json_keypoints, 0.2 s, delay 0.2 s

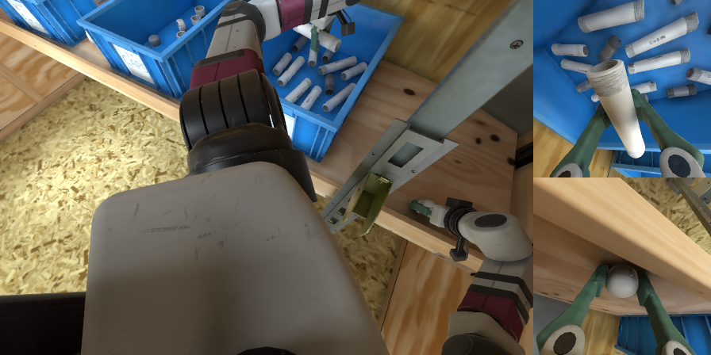R 539 125 21, 24 46 -85, -89 45 0, 43. L 381 642 190, 12 26 -96, -82 -51 -25, 21. Camera 66 60 600, 11 42 -90, 97 -26 0
{"right": {"points": [510.2, 69.0, 123.0, 566.8, 110.4, 20.6, 510.7, 138.9, 20.5]}, "left": {"points": [366.8, 609.9, 304.5, 364.2, 631.0, 184.6, 398.2, 652.2, 194.8]}}

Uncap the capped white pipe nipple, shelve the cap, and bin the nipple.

{"right": {"points": [510.4, 69.0, 122.9, 574.5, 106.6, 20.5, 503.2, 142.8, 20.4]}, "left": {"points": [367.0, 609.6, 304.9, 373.2, 636.2, 187.7, 389.7, 646.5, 192.6]}}
